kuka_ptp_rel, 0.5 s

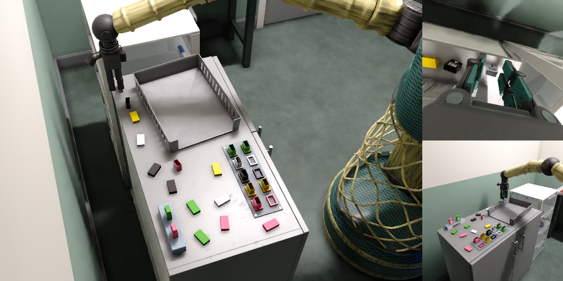R joints 115 41 3 41 -20 -69 -6, 837 -807 49, 0 -1 -100, -41 -91 0, 36. Torso joints 533. Base. Camera 1398 350 1264, -41 -47 -78, -77 64 2

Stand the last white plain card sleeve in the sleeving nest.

PTP_REL {A1 -1.32, A2 0.04, A3 0.39, A4 -0.58, A5 0.44, A6 0.45, A7 0.02}
